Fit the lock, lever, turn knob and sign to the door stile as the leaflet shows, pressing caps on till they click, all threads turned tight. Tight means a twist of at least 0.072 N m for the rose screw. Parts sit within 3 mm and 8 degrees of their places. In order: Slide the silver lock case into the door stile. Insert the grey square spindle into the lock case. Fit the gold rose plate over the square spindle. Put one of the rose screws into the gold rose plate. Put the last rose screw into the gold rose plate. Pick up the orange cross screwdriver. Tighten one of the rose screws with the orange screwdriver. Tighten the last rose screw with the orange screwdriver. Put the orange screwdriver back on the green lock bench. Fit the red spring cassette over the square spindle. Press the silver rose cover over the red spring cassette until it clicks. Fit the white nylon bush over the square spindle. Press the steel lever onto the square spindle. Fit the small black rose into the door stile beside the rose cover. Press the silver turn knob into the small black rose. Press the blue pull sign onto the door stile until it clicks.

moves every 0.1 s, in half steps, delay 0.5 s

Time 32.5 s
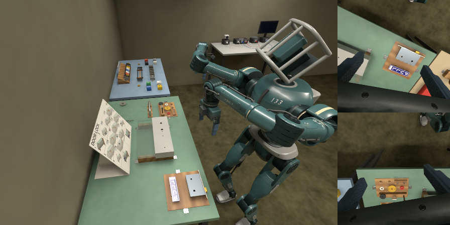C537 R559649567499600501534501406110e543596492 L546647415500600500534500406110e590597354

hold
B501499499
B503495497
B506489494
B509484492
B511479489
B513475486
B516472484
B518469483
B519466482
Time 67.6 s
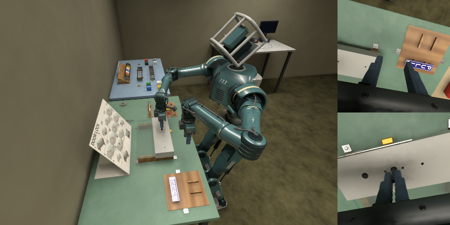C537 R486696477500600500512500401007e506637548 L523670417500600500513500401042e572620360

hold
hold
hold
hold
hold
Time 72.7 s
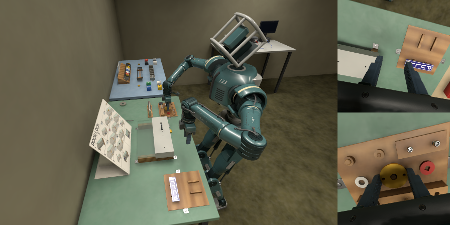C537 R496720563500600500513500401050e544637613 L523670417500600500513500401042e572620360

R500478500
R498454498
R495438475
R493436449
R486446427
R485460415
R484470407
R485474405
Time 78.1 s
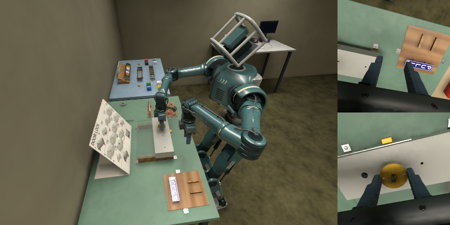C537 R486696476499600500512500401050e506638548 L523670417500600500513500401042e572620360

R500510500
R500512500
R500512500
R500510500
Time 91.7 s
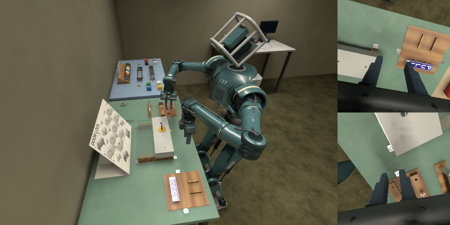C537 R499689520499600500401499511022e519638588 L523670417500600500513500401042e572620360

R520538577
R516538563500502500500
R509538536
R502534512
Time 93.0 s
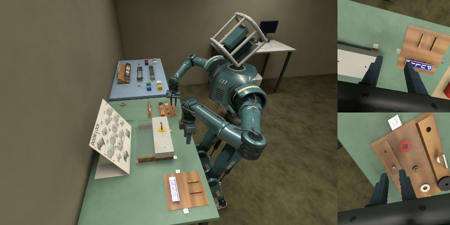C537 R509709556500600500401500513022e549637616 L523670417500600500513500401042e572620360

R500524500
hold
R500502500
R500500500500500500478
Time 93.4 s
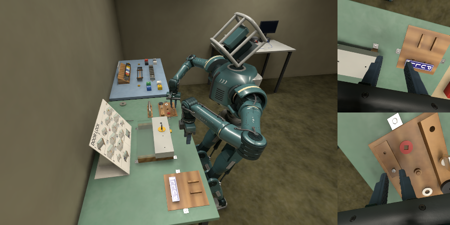C537 R509714556500600500401500513022e549638615 L523670417500600500513500401042e572620360

hold
hold
hold
hold
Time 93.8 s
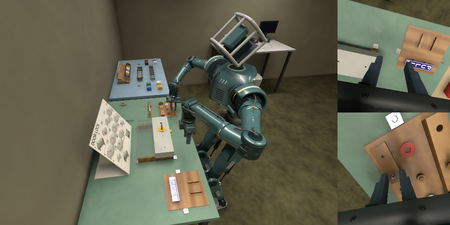C537 R508719556500600500401500513022e548640614 L523670417500600500513500401042e572620360

hold
R500476500
R499452496
R495436479e486480496
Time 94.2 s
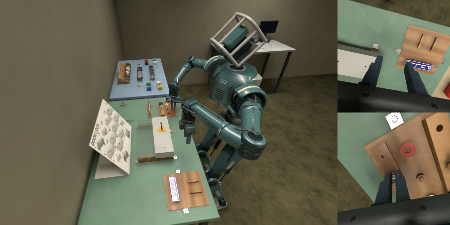C537 R508719556500600501401500513008e548640614 L523670417500600500513500401042e572620360

R488432456500498500500
R481444433
R477462416
R472474409
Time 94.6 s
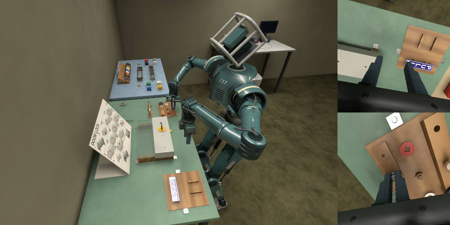C537 R508715556500600500401500513008e548640614 L523670417500600500513500401042e572620360

R472478407500498500500
R474478406
R474480406
R474482406
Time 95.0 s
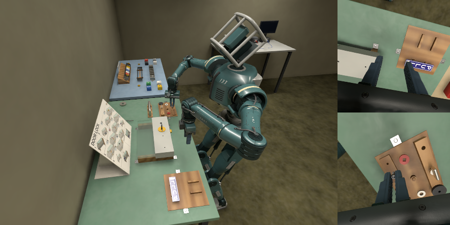C537 R506704547500600500401500512008e542637611 L523670417500600500513500401042e572620360

R474480408500498502500
R472478405
R472480405
R474482406498498500500
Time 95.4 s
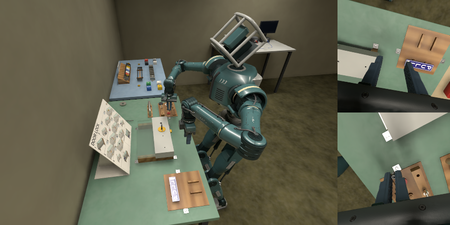C537 R499698524500600501401500511008e525641596 L523670417500600500513500401042e572620360

R474484410
R477490418
R481502431500498500500
R487518458
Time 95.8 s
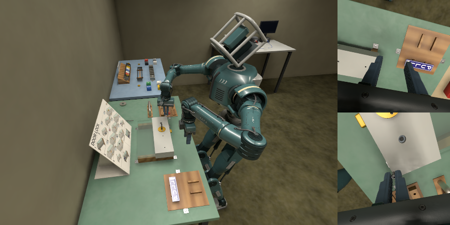C537 R493693504500600501401500511008e513642577 L523670417500600500513500401042e572620360

R496526485
R500520498
hold
hold
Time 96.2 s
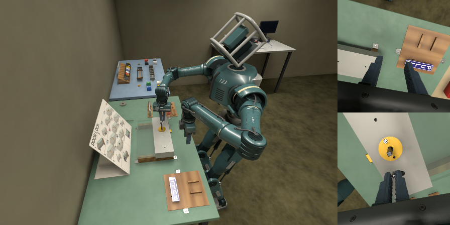C537 R487691485500600501400500509008e507640558 L523670417500600500513500401042e572620360

hold
R498502502
R498504502
R498506502
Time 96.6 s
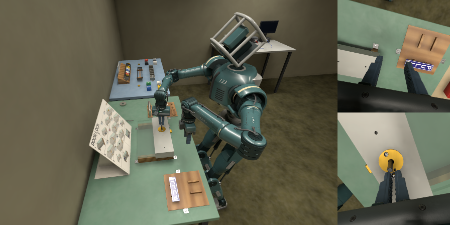C537 R486695481500600501400500509008e507642552 L523670417500600500513500401042e572620360

R498506500
R500508500
R500508500
R500506500
R500506500
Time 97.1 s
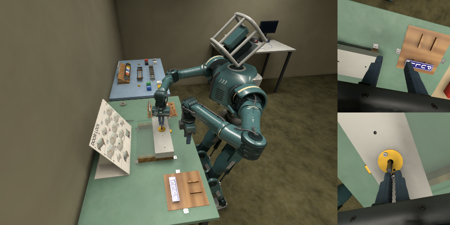C537 R486695481500600501400500509008e507642552 L523670417500600500513500401042e572620360

R500506500
R500506500
R500508500
R500510500
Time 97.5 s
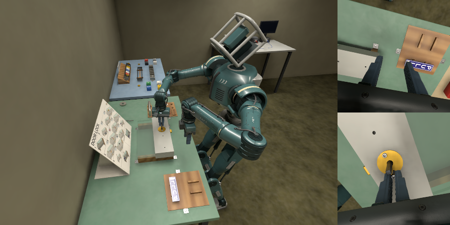C537 R486697481500600501400500509008e507643552 L523670417500600500513500401042e572620360

R500510500
R502510498
R502510498
R500510500
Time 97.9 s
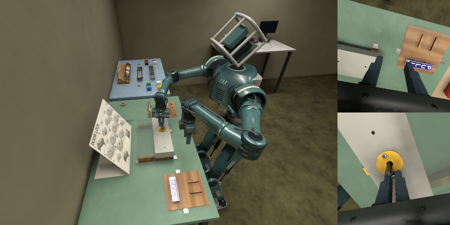C537 R486698481500600501400500509008e507644552 L523670417500600500513500401042e572620360

R500508500
hold
R500500500
hold
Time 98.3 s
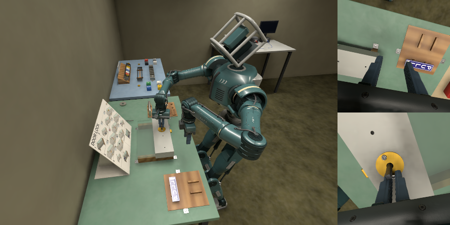C537 R486701481500600501400500509008e508645552 L523670417500600500513500401042e572620360

hold
hold
hold
hold
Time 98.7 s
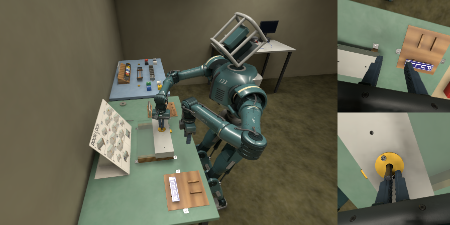C537 R486701481500600501400500509008e508645552 L523670417500600500513500401042e572620360

R500500500500500500514
hold
hold
hold
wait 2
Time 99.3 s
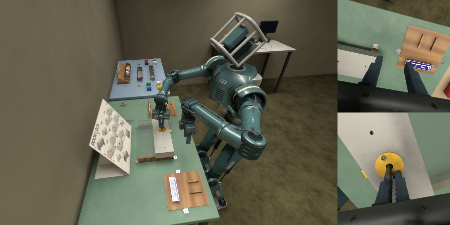C537 R486701481500600501400500509008e508645552 L523670417500600500513500401042e572620360

R500476500
R500448502498502502500
R494428513493518505500
R491426525488534511530
R487442535482548514500
R484462542478556517500
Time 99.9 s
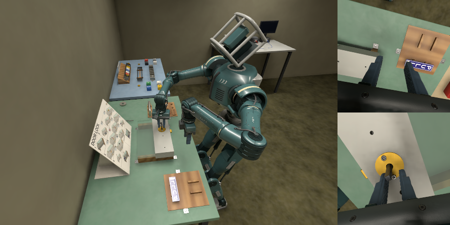C537 R486701481500600501400500509022e508645552 L523670417500600500513500401042e572620360

R482476546476560517500
R480480546476560517500
R480482546478560517500
R482482546478560517500
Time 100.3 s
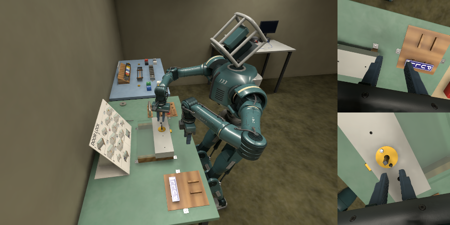C537 R485687484495600496403496522024e507639557 L523670417500600500513500401042e572620360

R481480548478560517500
R481480548478558517500
R484482544478554517500
R487486539482546514500
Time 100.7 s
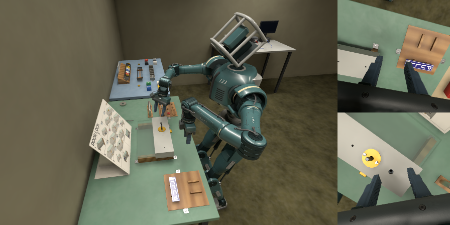C537 R481681494477596484422492562052e511640573 L523670417500600500513500401042e572620360

R490490531487536510500
R493492521491524507500
R497496510496512503500
hold
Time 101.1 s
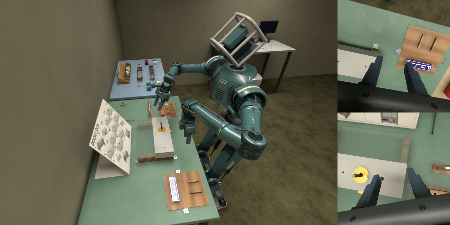C537 R477676504457589484458497591052e517641584 L523670417500600500513500401042e572620360

R500500500
hold
hold
B504496500
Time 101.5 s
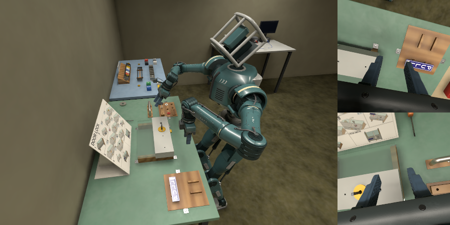C537 R475674511445583488485505599052e520643589 L523670417500600500513500401042e572620360

B510489500
B516482500
B521475499
B525471499
B528469500
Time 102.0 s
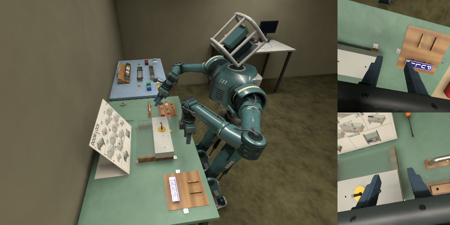C537 R475674511445583488486505599052e520643589 L523670417500600500513500401042e572620360

B528468500
B527469499
R500500500 B524473499
B519479500
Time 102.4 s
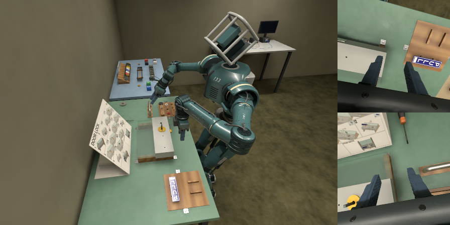C537 R466674519445582488486505599052e513643596 L514670425500600500513500401042e565620366

B513485500
B507492500
hold
hold
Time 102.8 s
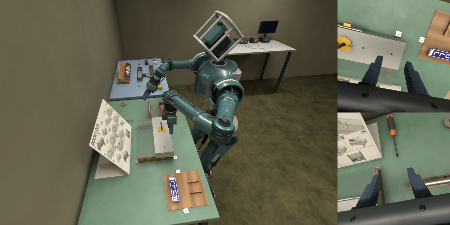C537 R452674532445583488487505599052e500643608 L500670438500600500513500401042e550620378

hold
hold
hold
hold
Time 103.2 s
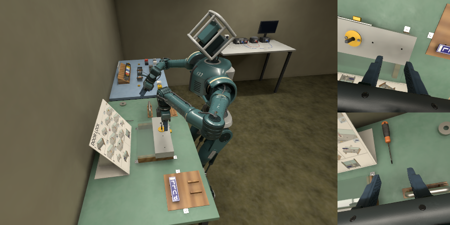C537 R446674537445583488487505599052e492643614 L494670442500600500513500401042e543620385

R498502500
R482514496
R461528491
R441542486
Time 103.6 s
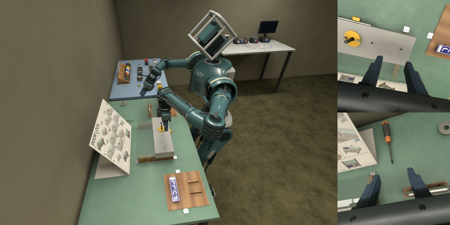C537 R447674536445583488487505599052e492643614 L494670442500600500513500401042e543620384

R428552482
R421558484
R420558481
R420558481
R420558481
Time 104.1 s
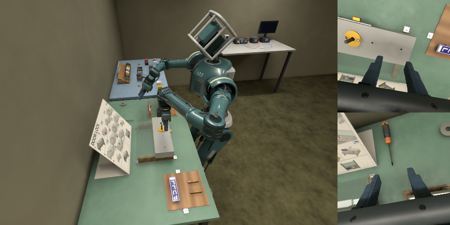C537 R442677535445583488487505599052e492644612 L494670442500600500513500401042e543620384

R420558481500500500500
R424560482
R436558481
R450554481
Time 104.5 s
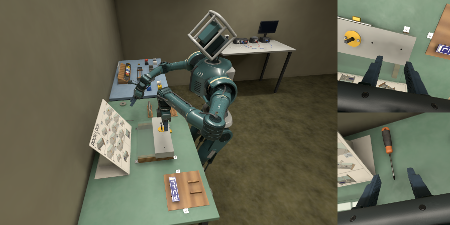C537 R426689532445583489487505599052e489649605 L494670442500600500513500401042e543620384

R466544485
R479532489
R489516494
hold
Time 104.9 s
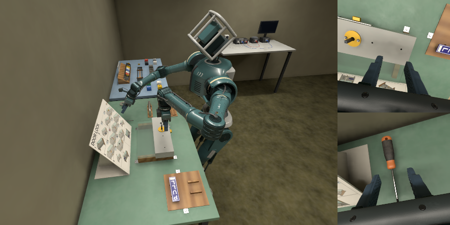C537 R408702528445583489487505599052e485653592 L494670442500600500513500401042e543620384

hold
hold
R488510496500502500500
R477522491
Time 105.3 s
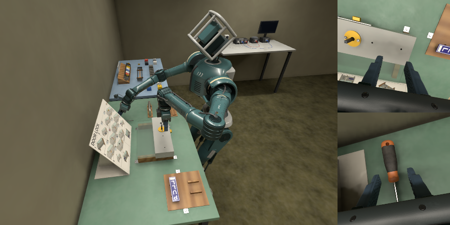C537 R400711525445583489487505599052e484656582 L494670442500600500513500401042e543620384

R473532488500502500500
R473536492
R478532495
R486522496
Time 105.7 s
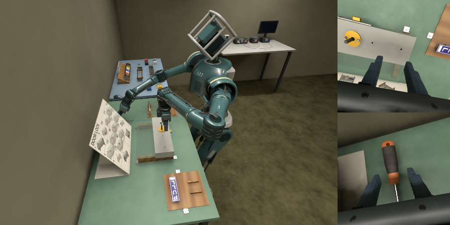C537 R400712525445583489487505599052e484656582 L494670442500600500513500401042e543620384

R494512497
hold
hold
hold
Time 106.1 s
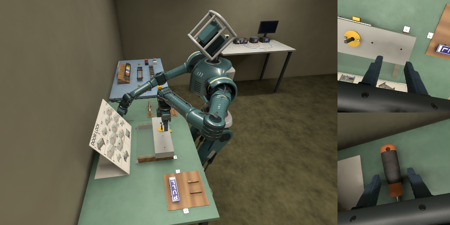C537 R393719523445583489488505599052e484657572 L494670442500600500513500401042e543620384

R500500502500502500460
R500500500500500500460
R500500500500500500460
R500498500500500500460
R500500500500500500467
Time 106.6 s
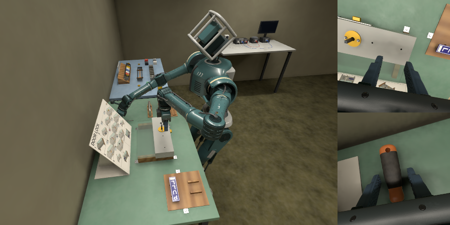C537 R392721523445583489488505599052e484658568 L494670442500600500513500401042e543620384

hold
hold
hold
R503474506
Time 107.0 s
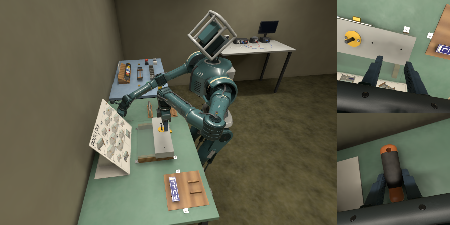C537 R392721523444583490489505599032e484658568 L494670442500600500513500401042e543620384

R509448511
R522424519498498500500
R536410519498494502500
R552408521496490503500
R566416519496488503500
R573420516494484503500e519474587
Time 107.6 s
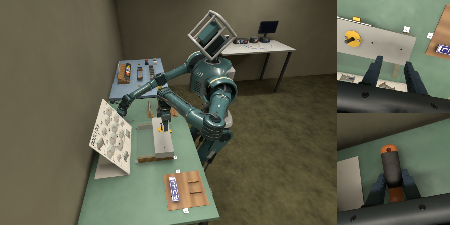C537 R393719523444582489488505599031e484657570 L494670442500600500513500401042e543620384

R573420510493482505500e522472580 L500498502500500500510
R579426498491476507500e527480572 L499494510506500501500
R586434487487470508500e531484569 L497486520514500502500
R590444474484462512500 L498480528520500503500
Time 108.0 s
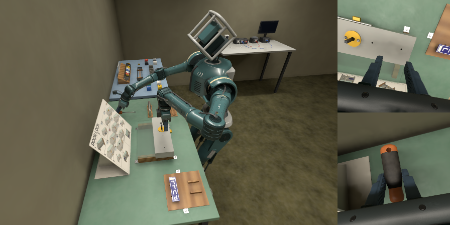C537 R400701527444581486484507599031e484653588 L494670442500600500513500401042e543620384

R590450461482456514500 L497474538524500503500
R589462453480454514500 L497472542526500503500
R585470449480454516500 L497472542526500503500
R583474448480454516500 L499474540528500504500
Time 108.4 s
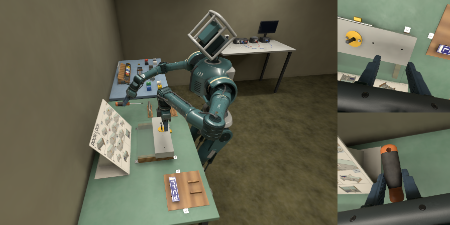C537 R414687529443578476473510596031e489648605 L494670443500600501513501401050e543619384

R581474448480454516500 L497472540528500504500
R581474448480454516500 L497472540526500503500
R583476448480454514500 L497470540526500503500
R585476451480454514500e501496504 L499470540528500504500
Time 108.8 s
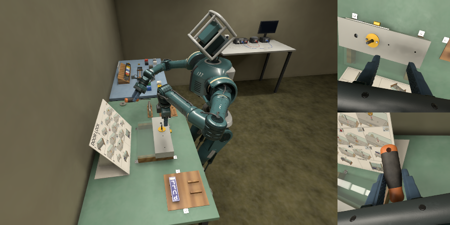C537 R434675522447569451446517582031e496647617 L494665450498599517513517402052e545619384

R585476453482454516500 L497470540528500504500
R585474455482454516500 L497470540528502504500
R585476455480454516500 L497470540526502503500
R578478460482458514500 L497472536524500503500
